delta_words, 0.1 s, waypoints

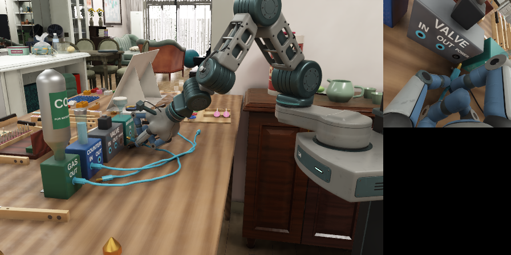R -158 348 974, -67 66 34, 45 -1 89, 1, tips 0 -5 154, 21 0 125, 0 15 160, 23 0 99. Base. Camera 380, 0 29 96, 100 0 0

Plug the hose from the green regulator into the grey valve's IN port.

R right 2 up 5 near 6 tipnear 1 ccw 2 tipright 1 close 1t500506496i500500500m500492496r500500499 B500500499
